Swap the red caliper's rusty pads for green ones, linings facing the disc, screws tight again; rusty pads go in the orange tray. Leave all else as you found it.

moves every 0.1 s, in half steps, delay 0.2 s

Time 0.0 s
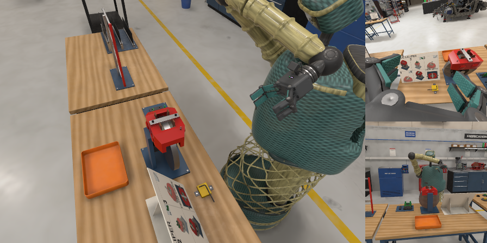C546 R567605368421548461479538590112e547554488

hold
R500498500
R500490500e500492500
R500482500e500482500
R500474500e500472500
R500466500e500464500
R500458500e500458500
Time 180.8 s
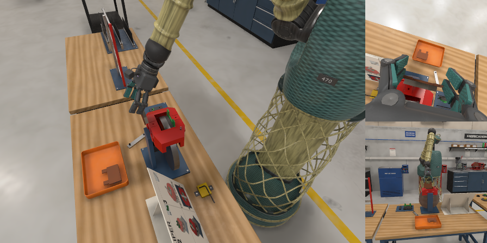C546 R453629398453586480460500592087e540474412

R448498506501500494500e427522648
R446500508501500496500e428534652
R450500505501500494500e433544640
R449498501501500496500e441552620
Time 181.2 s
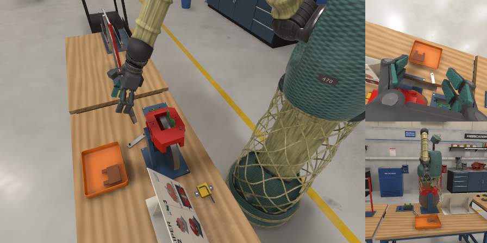C546 R440630399458589482461500592087e522479444

R449500501501500494500e447560600
R427512504502500491500
R407526507502500489500
R401554508502500489500
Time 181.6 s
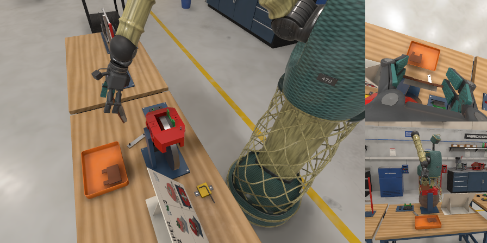C546 R427630400462591484460500592087e509493467

R411576504502500491500
R436596498503500495500
R459604493502500498500
R481604490
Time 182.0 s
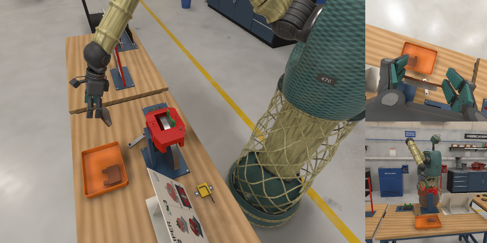C546 R409642402469594486461501592087e497511472

R493598489502498500500
R501594487
R501594487500500500500
R500596490500500500500
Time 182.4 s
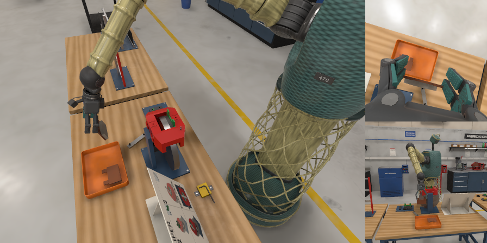C546 R401667401471595487461500592087e488532462

R498596490500500498500
R496594493
R495590495
R496572499
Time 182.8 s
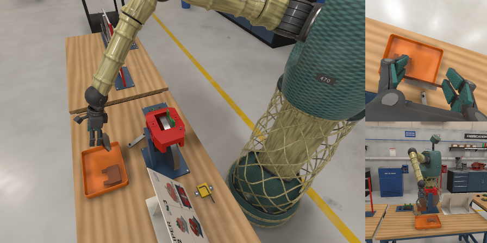C546 R400688399471595487461501592087e484549457

R498550498
R503522495
hold
R507492494502500500500
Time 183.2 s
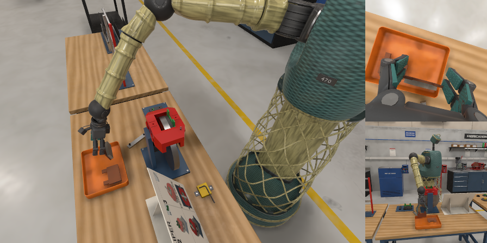C546 R398702400472595487461501592087e483559454

hold
hold
hold
R504496499502500498500
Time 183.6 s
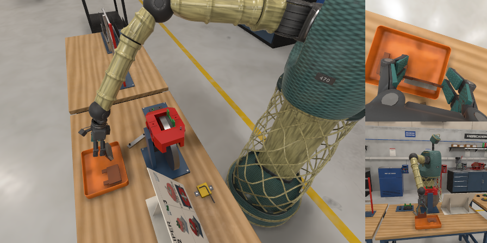C546 R398702399472595487461501592087e483558453

hold
hold
R499500504
hold
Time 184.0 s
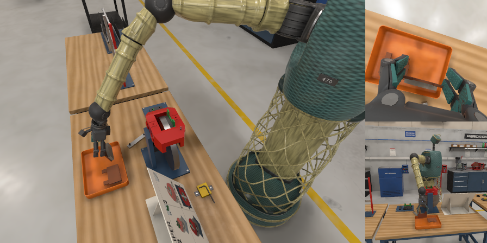C546 R399701398472595488461500592087e483559453

hold
R505490497
hold
hold
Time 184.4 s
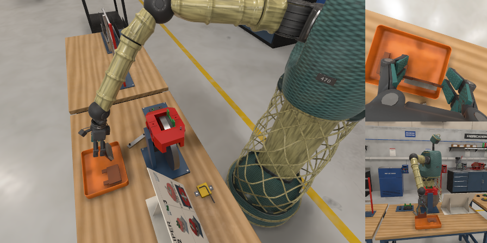C546 R399702399472595488461501592087e483559453

hold
hold
hold
hold
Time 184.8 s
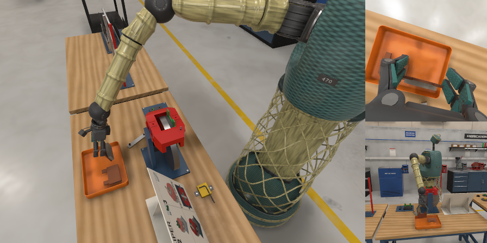C546 R399702399472595488461500592087e483559453

hold
hold
hold
R504506499
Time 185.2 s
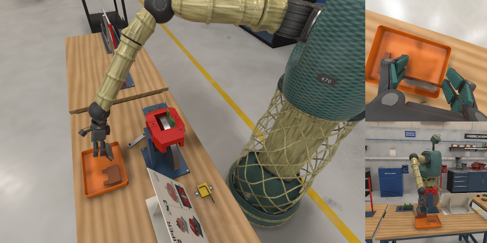C546 R399702399472595488461500592087e483559453

R504518499
R505534497500498502500
R505540497
R503538495
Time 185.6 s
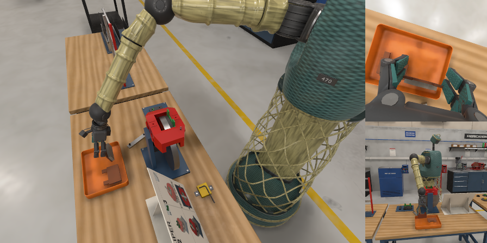C546 R399705399472595488461500592087e482562452

R495528495
R486518493
R480516492
R477522491
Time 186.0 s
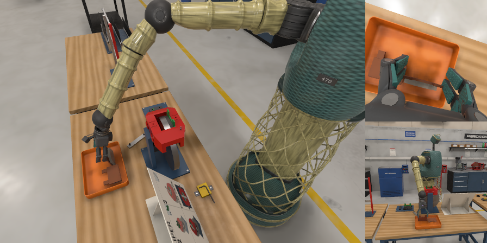C546 R398713398472595488460500592088e482570450

R477528491
R482532492
R484530493
R486528493
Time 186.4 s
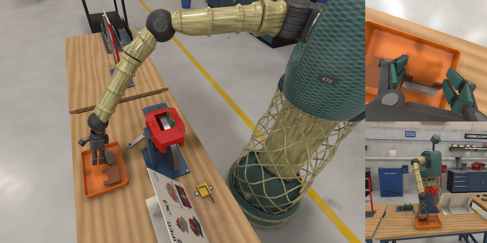C546 R393717395472595488460500592088e483580448

R488528494
R493526495
R495522497
R498514498
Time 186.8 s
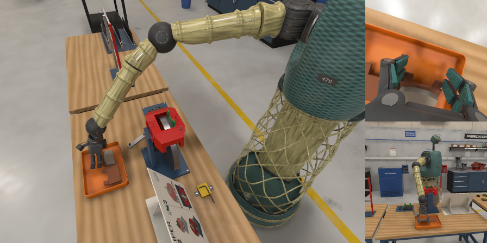C546 R390723394472595488460500592088e484589445

hold
hold
hold
R502496500500500500500
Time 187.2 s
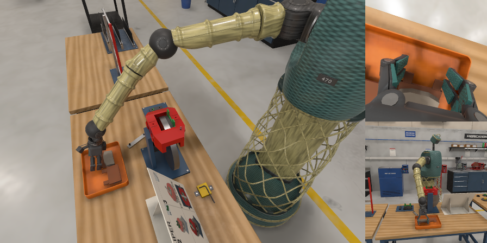C546 R389726394472595487460501592087e484591445

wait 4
R502496500
hold
hold
R502498500500500500510
R502498500500500500509
hold
hold
hold
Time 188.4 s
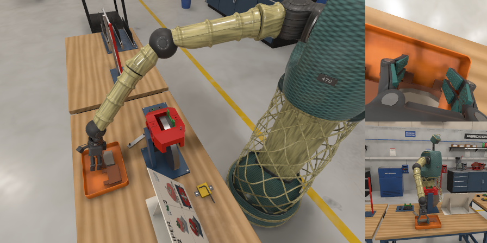C546 R389726394472595487460501592087e484591445

hold
hold
hold
hold
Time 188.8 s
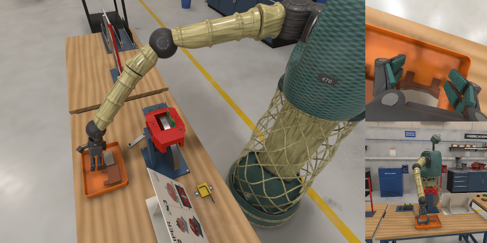C546 R389726394472595487460501592097e484591445

R500496500500500500504
R500484500500500502500
R502468502502500502500
R510442508502500500500
R521422520502500498500
R539412545503500493500e491404580
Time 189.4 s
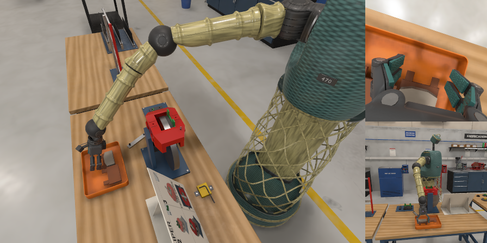C546 R389721394471595488460500592101e483583447

R559414563504500489500e497412613
R569420579506500488500e506410616
R576428581505500487500
R581440584505500487500
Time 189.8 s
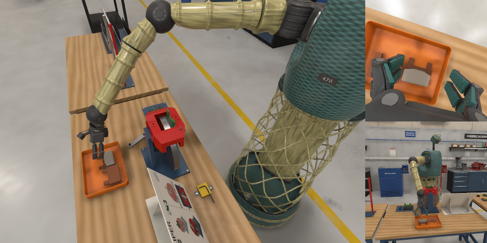C546 R398704405476596490460500592101e482563466

R586452591505500487500
R588464597507500486500
R586478598507500486500
R581488597506500488500
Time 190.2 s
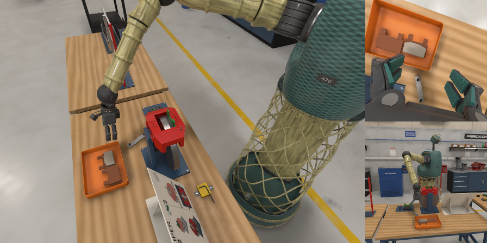C546 R415692423483598493460500592101e487548487

R579494595506500488500
R578494591506500488500e533474573
R577494589506500488500e533472564
R579496589506500490500
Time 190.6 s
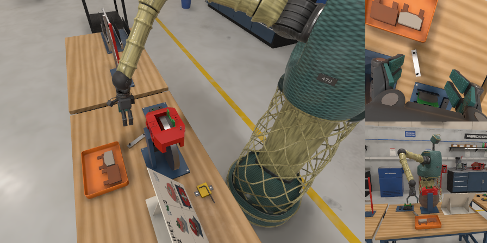C546 R430690441490599496460500592101e492543502

R586506591506500490500
R584522580504500491500
R570542558505500493500e510512524
R553550537
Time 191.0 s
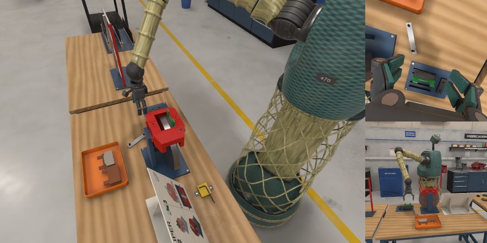C546 R448691463497600498460500592101e500536517

R535542519
R518524508
R509510502
hold
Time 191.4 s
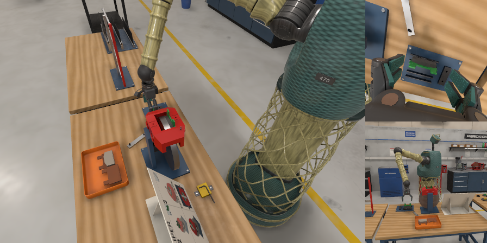C546 R458700470499600500460500591101e499538517

hold
hold
hold
hold
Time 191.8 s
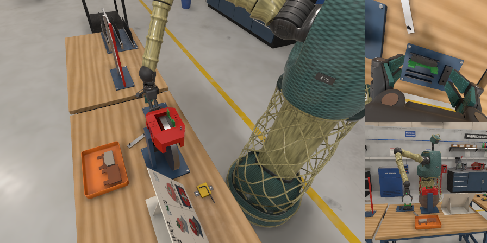C546 R458701471500600500460500592101e499539517

hold
R502502500
hold
R500502500
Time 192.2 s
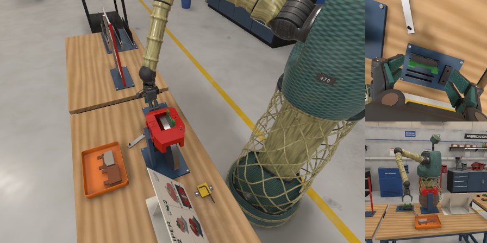C546 R458701470500600500460500592101e499539517

hold
hold
hold
hold
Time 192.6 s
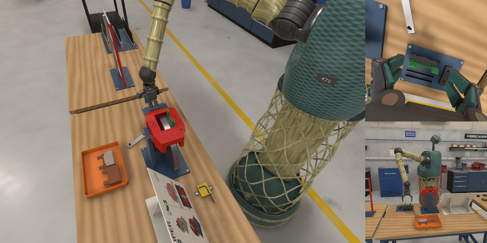C546 R458701470500600500460499591101e499540517

hold
hold
hold
R501512496
